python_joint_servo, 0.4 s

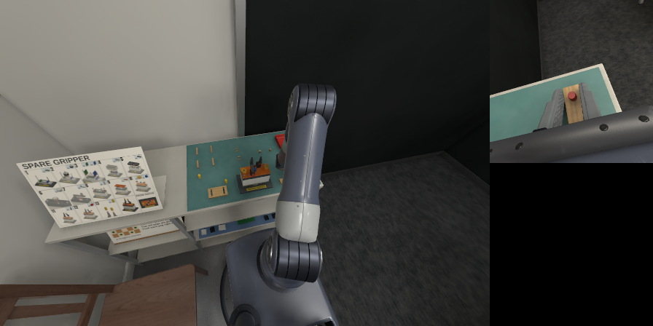R joints 21 54 105 -91 45 152, 404 -291 38, -1 -76 -65, -100 1 0, 26. Torso joints 514. Base. Head -13 52. Camera 14 150 733, 60 -15 -79, -23 -97 1
arm.servo_j([0.361, 0.951, 1.833, -1.596, 0.791, 2.661])
arm.gripper.move(0.026)
torso.move(0.514)
base.move(0.000, 0.000, 0.000)
head.move(-0.230, 0.906)

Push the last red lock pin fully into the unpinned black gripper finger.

arm.servo_j([0.361, 0.951, 1.832, -1.595, 0.792, 2.660])
arm.gripper.move(0.000)
